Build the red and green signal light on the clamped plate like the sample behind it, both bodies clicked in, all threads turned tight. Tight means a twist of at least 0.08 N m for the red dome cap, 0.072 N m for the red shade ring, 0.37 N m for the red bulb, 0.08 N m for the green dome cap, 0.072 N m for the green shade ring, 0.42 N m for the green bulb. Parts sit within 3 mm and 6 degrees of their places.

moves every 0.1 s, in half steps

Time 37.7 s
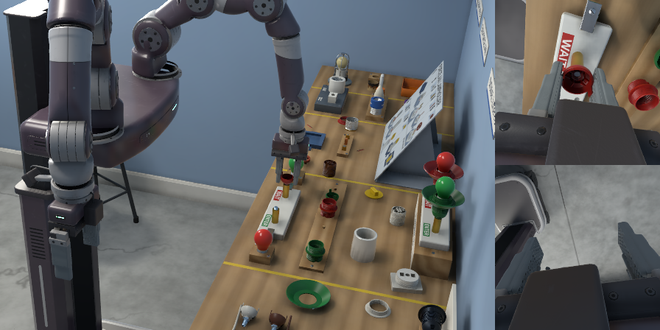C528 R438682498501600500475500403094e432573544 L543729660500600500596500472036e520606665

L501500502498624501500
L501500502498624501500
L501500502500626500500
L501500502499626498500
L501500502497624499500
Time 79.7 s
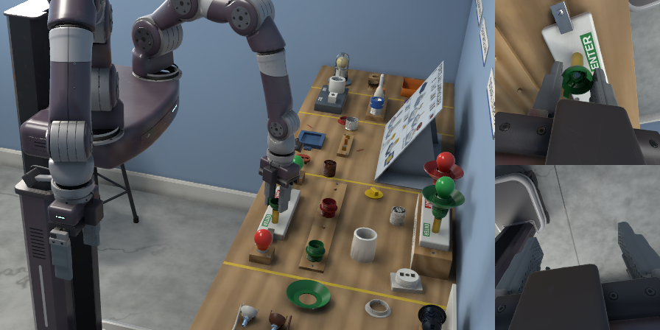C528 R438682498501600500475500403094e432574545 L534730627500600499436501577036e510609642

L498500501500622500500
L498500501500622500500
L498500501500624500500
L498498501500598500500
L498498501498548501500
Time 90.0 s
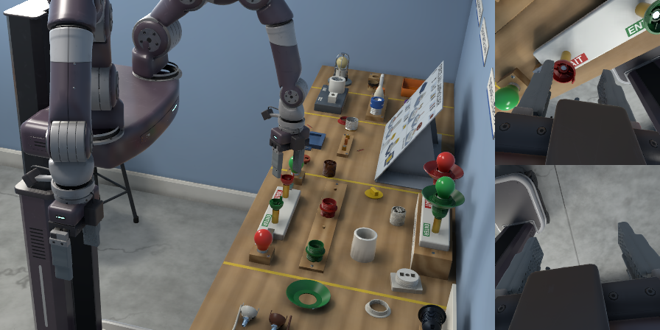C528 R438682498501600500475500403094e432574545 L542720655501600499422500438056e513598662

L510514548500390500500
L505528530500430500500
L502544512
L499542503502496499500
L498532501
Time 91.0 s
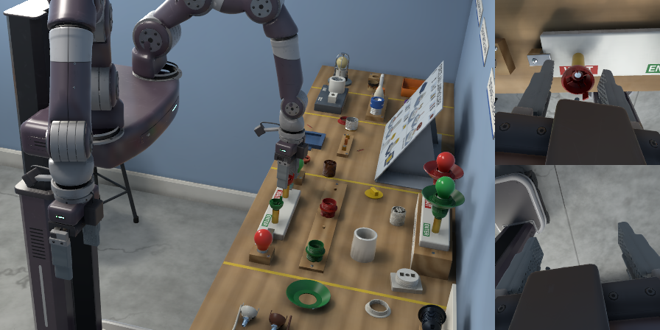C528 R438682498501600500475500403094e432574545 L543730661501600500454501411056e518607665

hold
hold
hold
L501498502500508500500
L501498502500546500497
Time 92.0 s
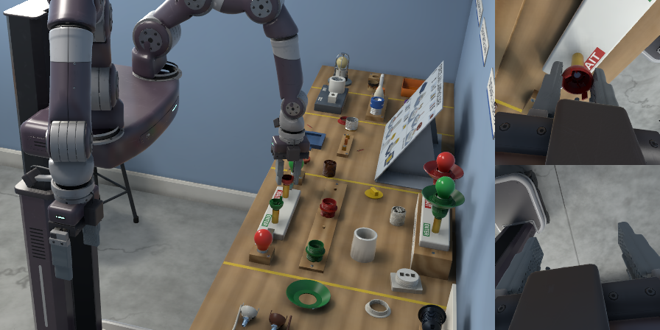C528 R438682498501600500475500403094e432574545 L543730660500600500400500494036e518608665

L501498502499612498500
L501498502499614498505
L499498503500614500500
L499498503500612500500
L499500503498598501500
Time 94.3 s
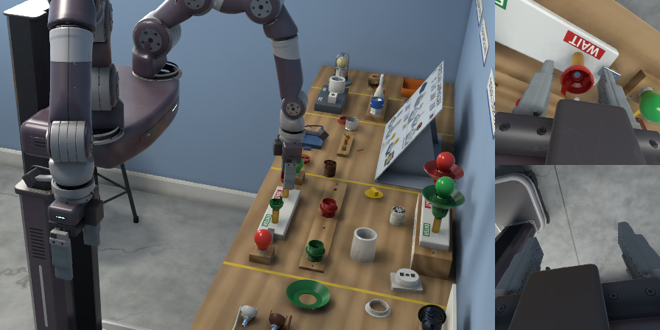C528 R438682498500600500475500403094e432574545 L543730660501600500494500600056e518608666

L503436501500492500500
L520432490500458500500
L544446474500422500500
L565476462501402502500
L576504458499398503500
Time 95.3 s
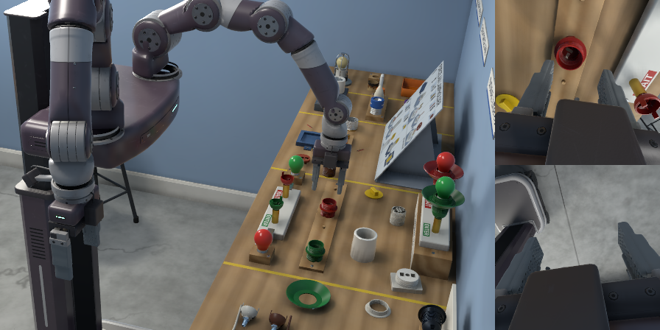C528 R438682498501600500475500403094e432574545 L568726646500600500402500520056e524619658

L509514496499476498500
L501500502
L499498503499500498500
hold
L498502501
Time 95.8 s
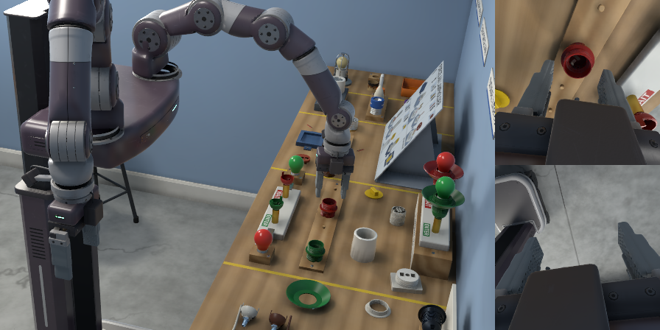C528 R438682498501600500475500403094e432574545 L571729644501600499400501501056e524622658

L498512501
L499522503
L499530503
L499534503
L498526501
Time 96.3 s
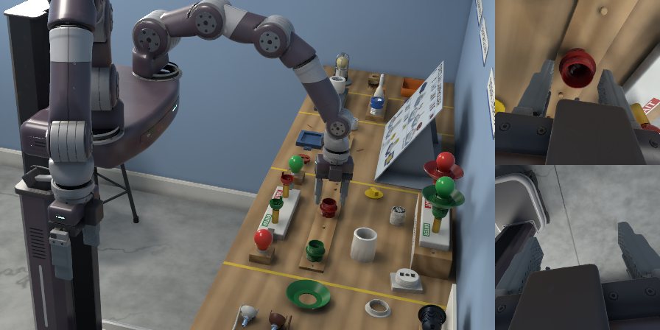C528 R438682498501600500475500403094e432574545 L571736644500600499400501501056e525627658

L501514502
L499504503
hold
hold
hold
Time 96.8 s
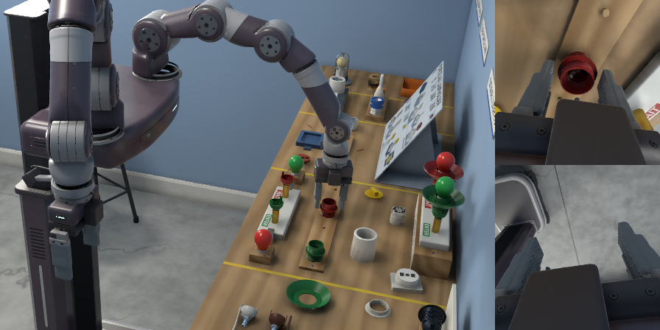C528 R438682498501600500475500403094e432574545 L571738644501600499400501501056e526629657

L498498501500500500476
hold
hold
hold
L499486503
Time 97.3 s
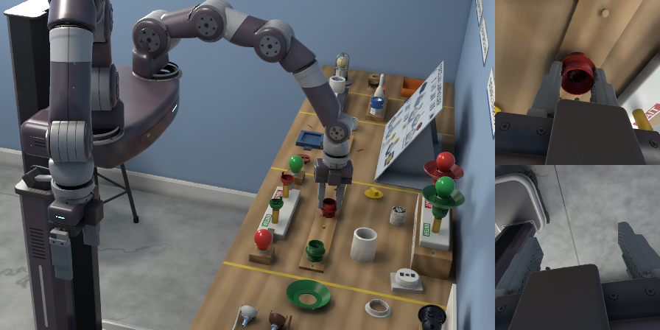C528 R438682498500600500475500403094e432574545 L571737644501600500400501501038e525629657

L501462502
L494434507500480500490
L479414512500444500500
L460410524500418500500
L441420536501406502500
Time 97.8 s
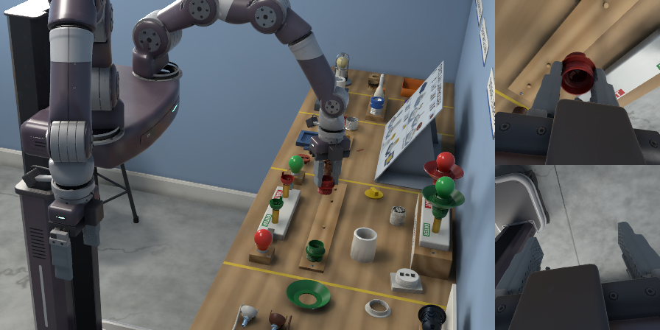C528 R438682498500600500475500403094e432574545 L567721646502600499405502468037e522612659

L425438544499404503500
L416454550499402503500
L413474551501402504500
L416500550501402504500
L435512538501422502500
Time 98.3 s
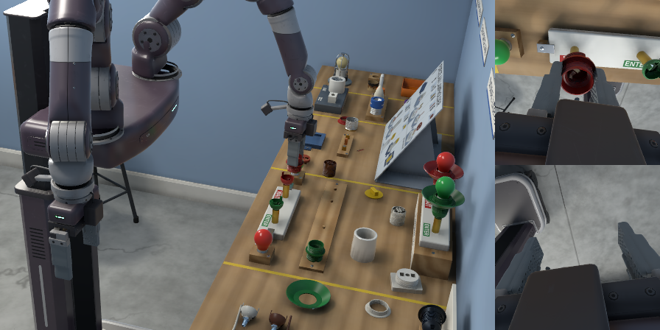C528 R438682498501600500475500403094e432574545 L545712659501600500472500404037e512594665

L467510519501460502500
L490502508
hold
hold
hold
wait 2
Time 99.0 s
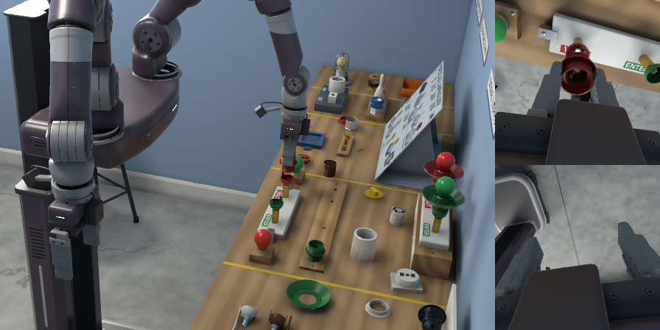C528 R438682498500600500475500403094e432574545 L543713660500600500481501402037e511594666

L499508503
L499520503497500499500
L499524503
Re500502500 L499522503e516514498
L499512503
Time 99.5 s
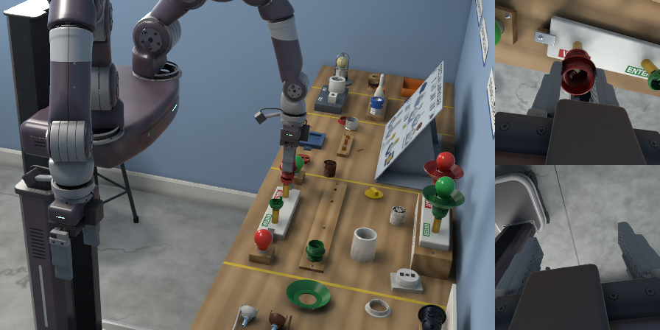C528 R438682498501600500475500403094e432574545 L543718660501600499481500402037e514597666

hold
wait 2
L497504503
L497508503
L497512503
L497518503
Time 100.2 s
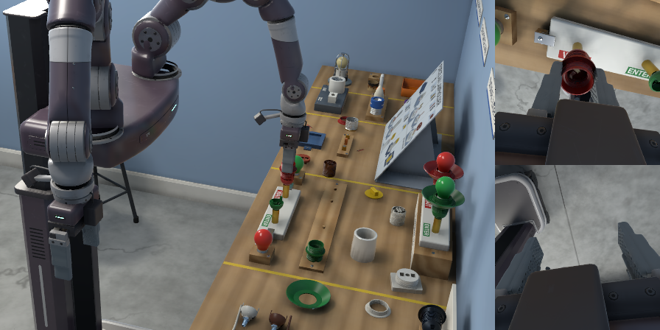C528 R438682498501600500475500403094e432574545 L543719660501600499481500402037e514598666

L497522503
L497524503
L497520503
L497522503
hold
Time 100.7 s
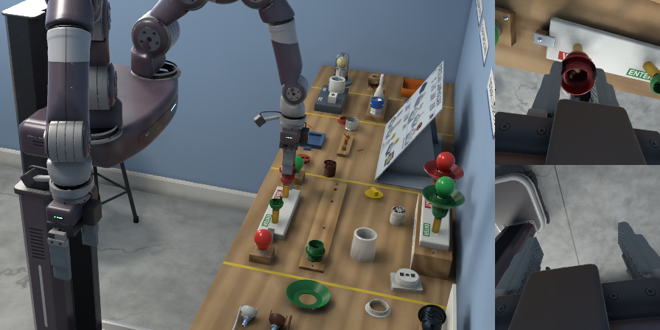C528 R437682498501600500475500403094e432574545 L543720660501600500481500402037e515599666

hold
L497514503
L499506503
L499498503
L499492503
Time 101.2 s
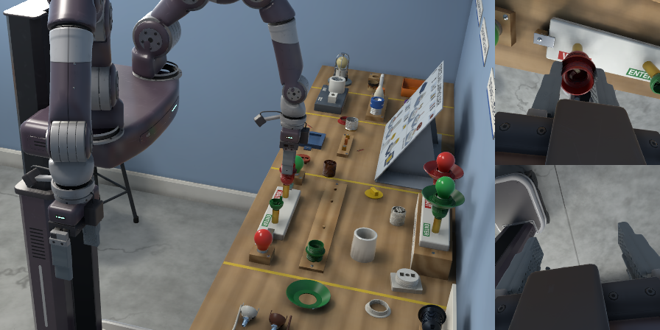C528 R438682498500600500475500403094e432574545 L543720660501600499481500402037e515599666

L499490503
hold
hold
L499490503502500499517
hold
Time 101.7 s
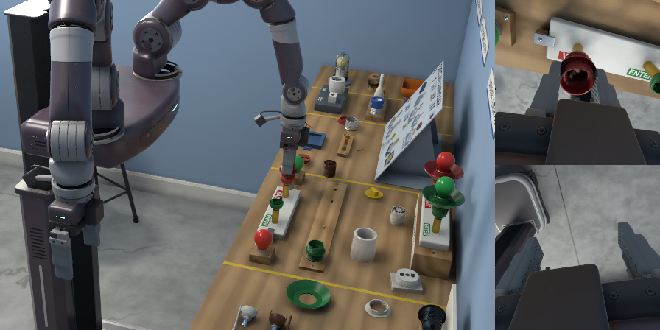C528 R438682498500600500475500403094e432574545 L543720660501600500481500402040e515599666

hold
L496500501
hold
hold
hold
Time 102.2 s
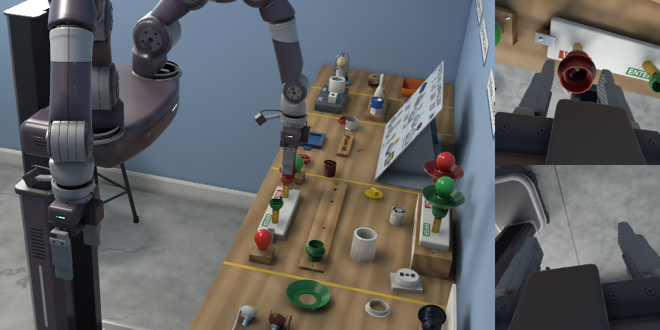C528 R438682498500600500475500403094e432574545 L543719660501600500481500402054e514598666

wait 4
L497500503
hold
hold
L499498503
hold
L499488503
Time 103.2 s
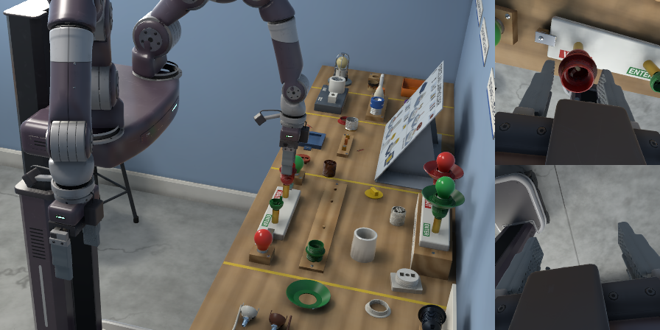C528 R438682498500600500475500403094e432574545 L543719660501600500481500402054e514598666

L499472503
L502460484500500500503
L507456457
L513468428500502500500
L517490412498506501500
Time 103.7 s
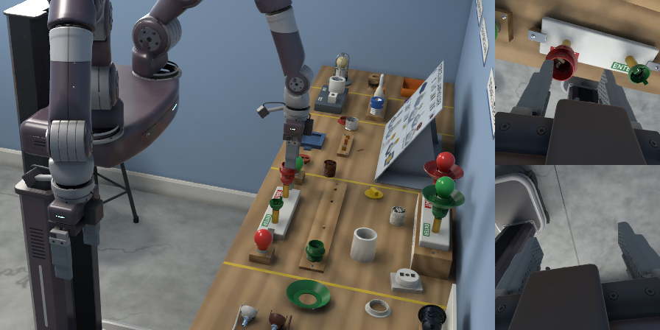C528 R438682498501600500475500403094e432574545 L544710652501600500481501402057e511593661

L519512405498506501500
L519522405498504501500
L519526407
L518530409499502498500
L518532407
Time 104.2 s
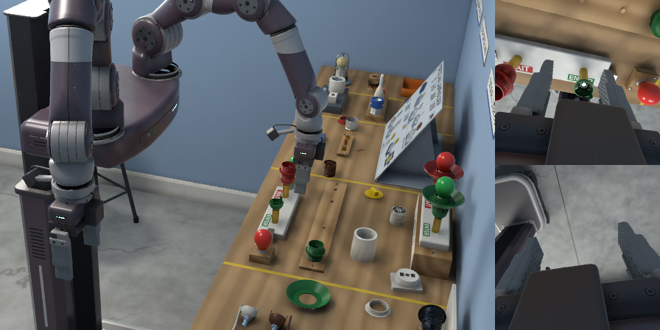C528 R438682498500600500475500403094e432574545 L550715627500600501477501403057e513603646

L518532407497500499500
L518532407497498499500
L518534409497496499500
L519538411497496499500
L518544414497494499500
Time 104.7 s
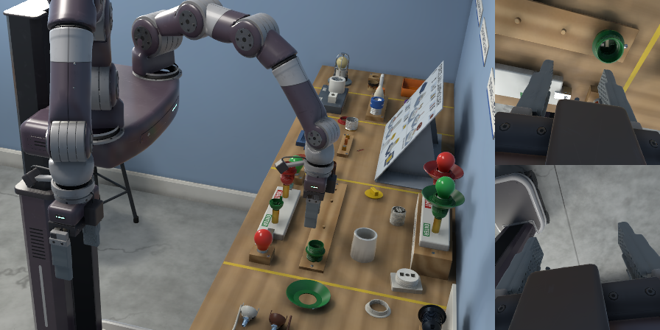C528 R438682498501600500475500403094e432574545 L555724602500600500479500402057e513621633

L511536435
L505520468
hold
hold
hold
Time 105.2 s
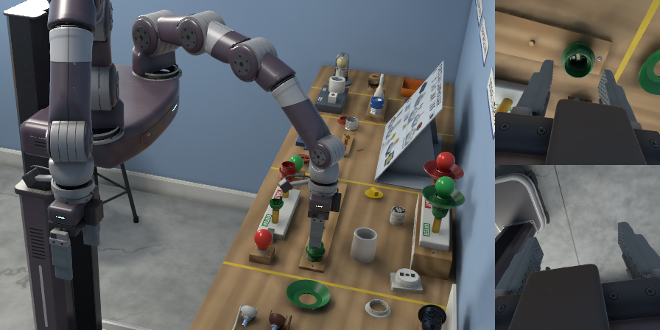C528 R438682498501600500475500403094e432574545 L557729593501600500481500402057e513631629

hold
hold
L503498501
hold
hold
hold
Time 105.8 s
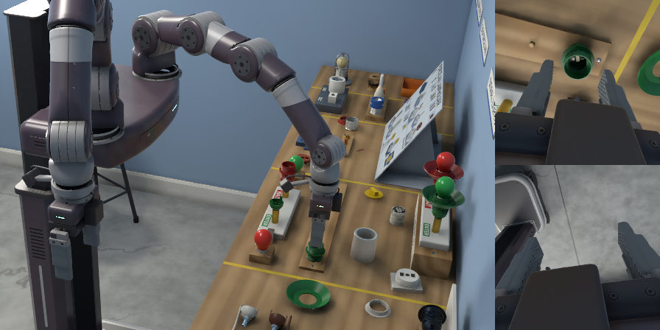C528 R438682498501600500475500403094e432574545 L557729593501600499481500402057e513632629

L498510501500498500500
L500522500
L501532502
L499534503
L499526503
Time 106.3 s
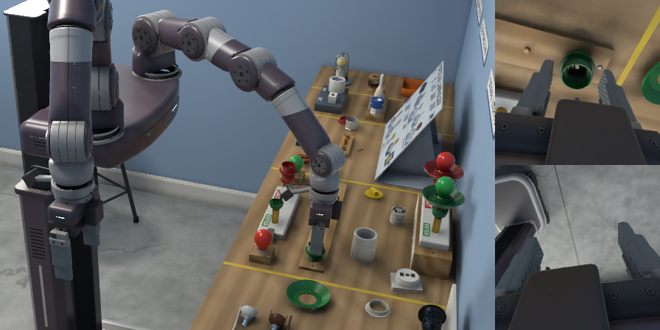C528 R438682498501600500475500403094e432574545 L558736593500600500482500402057e513638629

L499514503
hold
hold
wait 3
L497498503
hold
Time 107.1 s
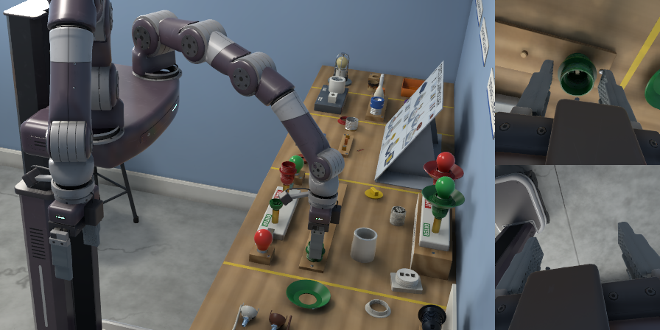C528 R438682498500600500475500403094e432574545 L558738593501600500482500402057e513640629

hold
hold
L498496501500500500475
hold
L499498503
hold
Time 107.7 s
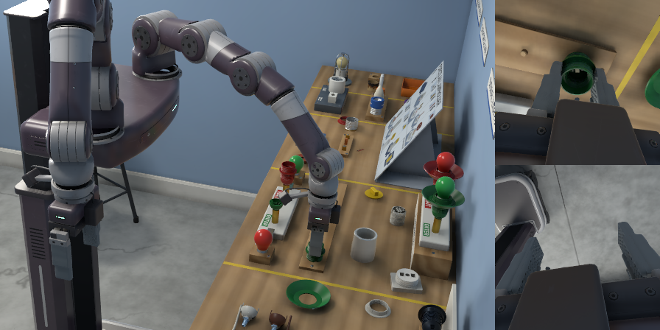C528 R438682498501600500475500403094e432574545 L557737593500600500482500402038e513640629

L499484503
L499460503
L495436508500512500490
L483424524500532500500
L470422544501546502500
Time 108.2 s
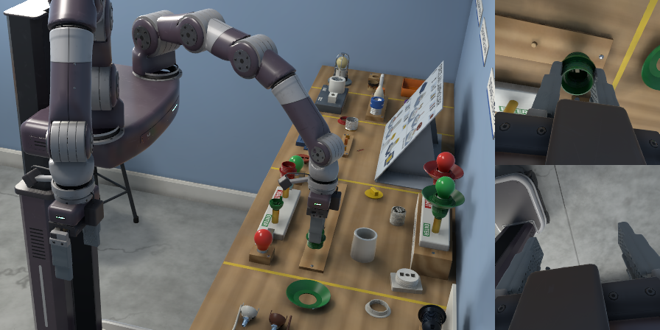C528 R438682498500600500475500403094e432574545 L556726595501600499472500404037e512627630

L459432561501550502500
L453446572501550502500
L450458575501550502500
L447464579503550501500
L446470581503548501500
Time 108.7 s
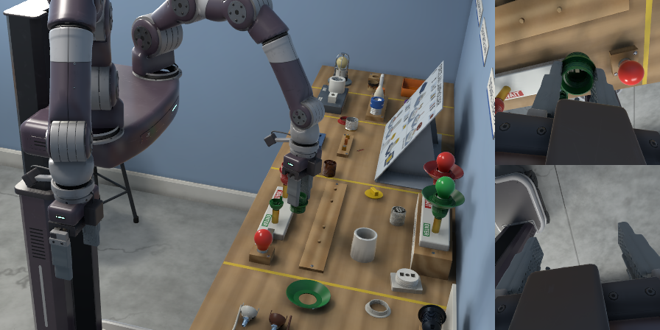C528 R438682498500600500475500403094e432574545 L545713612501600499433500426037e508602639

L448484580503546501500
L450504575501546502500
L460512558501538502500
L479508530
hold
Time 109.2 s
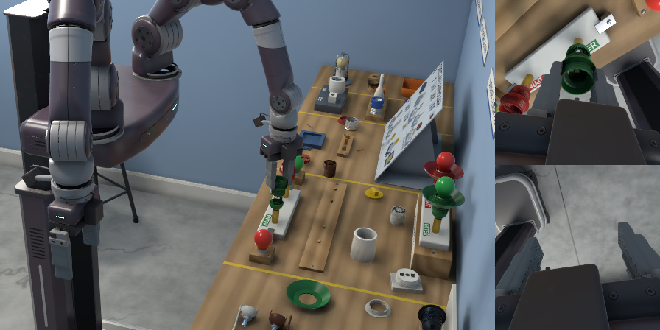C528 R438682498501600500475500403094e432574545 L534713627501600499412500452037e505595646

hold
L499498503
hold
hold
hold
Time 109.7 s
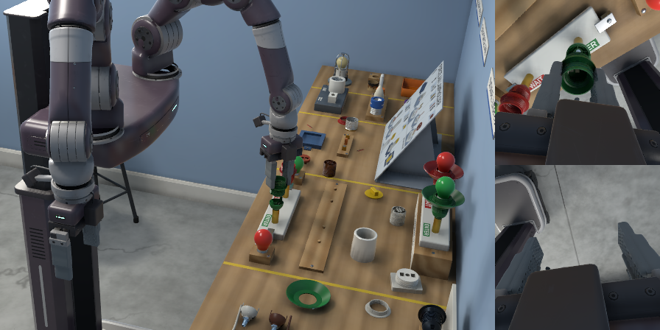C528 R438682498501600500475500403094e432574545 L534713628500600500412500452037e505595646

hold
L498510501500502500500
L497520499
L496524501
L499520503
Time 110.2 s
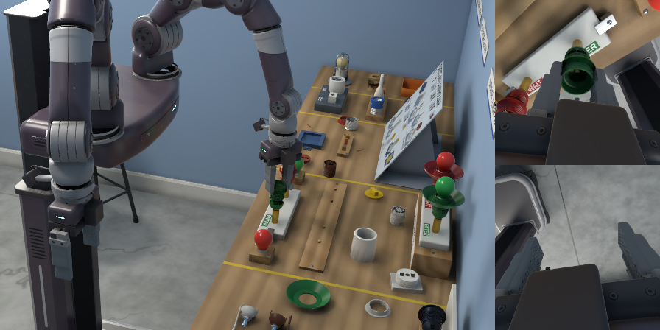C528 R438682498501600500475500403094e432574545 L534717627500600500412500453037e506598645

L499514503
hold
hold
hold
L499506503
L499510503
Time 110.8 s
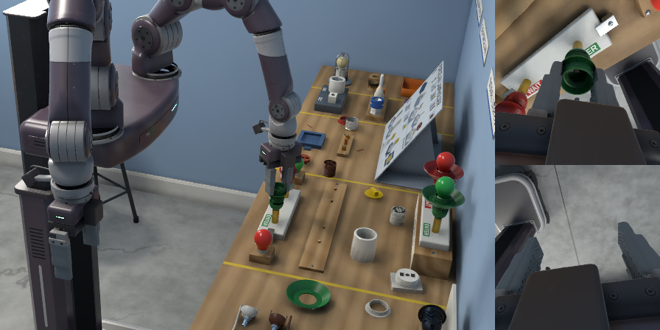C528 R438682498501600500475500403094e432574545 L534718627501600500412500453037e507599644

L499516503
L499518503
L497522503
L497526503
L497528503
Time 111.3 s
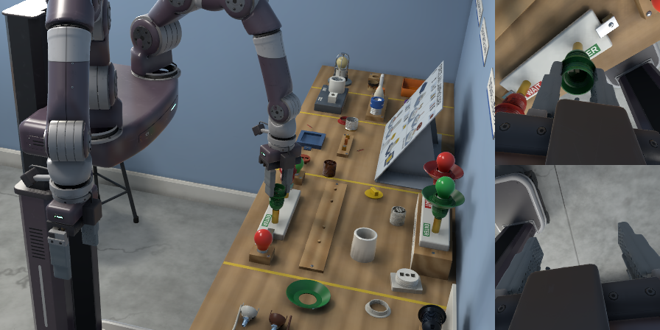C528 R437682498501600500475500403094e432574545 L534719627501600499412501452037e507600644

L497528503
L497522503
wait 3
L497514503
L499504503
L499498503
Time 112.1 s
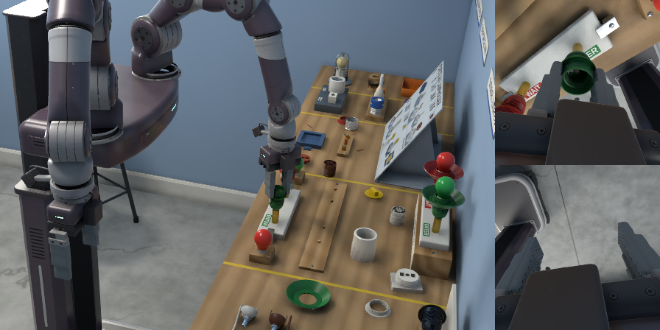C528 R438682498501600500475500403094e432574545 L534720627501600499412501452037e507600644

L499492503
L499490503
hold
hold
L499490503500500500517
